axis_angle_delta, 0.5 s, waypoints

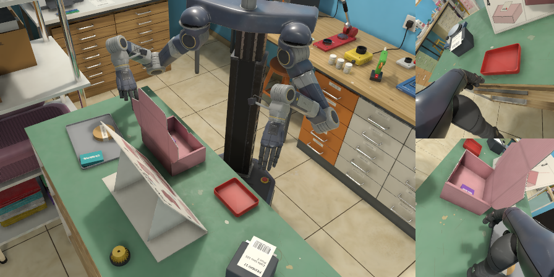R 335 -398 115, 0 1 -100, 76 65 1, 87, tips 15 -5 125, 24 98 125, 6 98 125, -10 40 66, -22 40 59. L 458 201 100, 0 0 -100, -100 0 0, 96, tips 15 12 123, 21 -106 124, 4 -106 125, -13 -107 122, -28 -104 102. Base. Camera 1471 285 1068, -71 -22 -67, -31 95 3

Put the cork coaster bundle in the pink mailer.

right position: 12.2 -8.3 -3.0; rotation: -0.04 0.01 -1.00 10.3; gripper: 9.6; thumb: 0.0 -0.7 -0.1; index: -0.1 0.8 -0.1; middle: 0.0 0.8 0.0; ring: 0.0 0.0 0.0; little: 0.0 0.0 0.0
left position: 0.0 0.0 0.0
base: 0.0 0.0 0.0
